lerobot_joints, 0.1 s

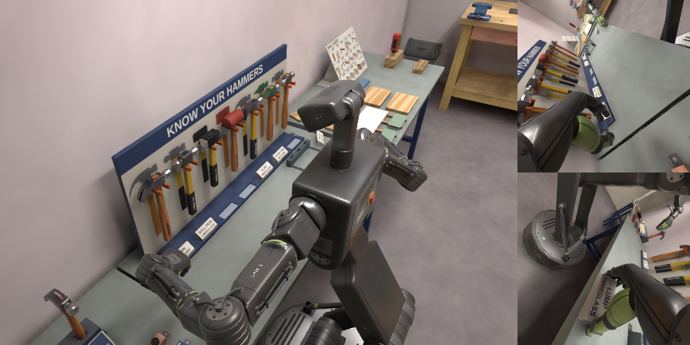R joints -42 34 55 86 92 -101 -145, 124 -520 22, 39 3 -92, -5 100 1, 95, tips 15 -7 124, 21 104 124, 4 102 125, -12 98 122, -28 96 106. L joints 48 97 -62 113 128 -52 -99, 356 371 201, 34 0 -94, 0 100 0, 29, tips 15 -25 124, 24 -69 125, 6 -69 125, -9 -40 66, -21 -39 59. Torso joints 445. Base. Camera -265 850 1186, 43 -66 -62, -85 -53 -2
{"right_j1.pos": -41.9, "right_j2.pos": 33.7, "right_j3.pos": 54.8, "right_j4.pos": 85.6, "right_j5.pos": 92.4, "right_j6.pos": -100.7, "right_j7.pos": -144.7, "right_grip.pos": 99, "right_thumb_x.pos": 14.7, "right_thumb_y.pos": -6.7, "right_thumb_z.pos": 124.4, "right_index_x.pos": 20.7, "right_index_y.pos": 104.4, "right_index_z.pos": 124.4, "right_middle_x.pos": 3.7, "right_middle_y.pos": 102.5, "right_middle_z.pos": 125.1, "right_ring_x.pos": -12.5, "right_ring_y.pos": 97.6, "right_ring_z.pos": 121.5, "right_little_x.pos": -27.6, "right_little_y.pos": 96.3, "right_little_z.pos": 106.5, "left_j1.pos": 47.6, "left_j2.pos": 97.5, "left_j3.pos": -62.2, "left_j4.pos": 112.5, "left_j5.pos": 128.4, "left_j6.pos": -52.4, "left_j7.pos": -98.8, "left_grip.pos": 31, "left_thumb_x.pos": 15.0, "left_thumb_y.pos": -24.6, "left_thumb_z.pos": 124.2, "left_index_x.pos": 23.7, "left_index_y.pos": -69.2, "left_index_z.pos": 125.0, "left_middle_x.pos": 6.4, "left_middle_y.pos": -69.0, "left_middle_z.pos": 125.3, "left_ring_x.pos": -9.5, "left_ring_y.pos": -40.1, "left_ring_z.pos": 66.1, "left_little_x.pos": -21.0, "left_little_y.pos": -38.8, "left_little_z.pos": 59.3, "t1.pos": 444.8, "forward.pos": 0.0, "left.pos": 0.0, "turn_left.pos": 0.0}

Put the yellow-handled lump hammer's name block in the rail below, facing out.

{"right_j1.pos": -42.0, "right_j2.pos": 33.7, "right_j3.pos": 54.8, "right_j4.pos": 85.6, "right_j5.pos": 92.4, "right_j6.pos": -100.7, "right_j7.pos": -144.8, "right_grip.pos": 84, "right_thumb_x.pos": 14.9, "right_thumb_y.pos": 21.3, "right_thumb_z.pos": 127.4, "right_index_x.pos": 20.0, "right_index_y.pos": 86.3, "right_index_z.pos": 128.3, "right_middle_x.pos": 3.9, "right_middle_y.pos": 88.0, "right_middle_z.pos": 125.4, "right_ring_x.pos": -12.5, "right_ring_y.pos": 96.0, "right_ring_z.pos": 121.6, "right_little_x.pos": -28.1, "right_little_y.pos": 97.1, "right_little_z.pos": 106.4, "left_j1.pos": 47.6, "left_j2.pos": 97.5, "left_j3.pos": -62.2, "left_j4.pos": 112.6, "left_j5.pos": 128.4, "left_j6.pos": -52.4, "left_j7.pos": -98.8, "left_grip.pos": 31, "left_thumb_x.pos": 15.1, "left_thumb_y.pos": -24.0, "left_thumb_z.pos": 124.2, "left_index_x.pos": 23.6, "left_index_y.pos": -69.2, "left_index_z.pos": 124.9, "left_middle_x.pos": 6.4, "left_middle_y.pos": -69.5, "left_middle_z.pos": 125.3, "left_ring_x.pos": -9.5, "left_ring_y.pos": -40.0, "left_ring_z.pos": 66.0, "left_little_x.pos": -21.2, "left_little_y.pos": -38.9, "left_little_z.pos": 59.4, "t1.pos": 444.8, "forward.pos": 0.0, "left.pos": 0.0, "turn_left.pos": 0.0}
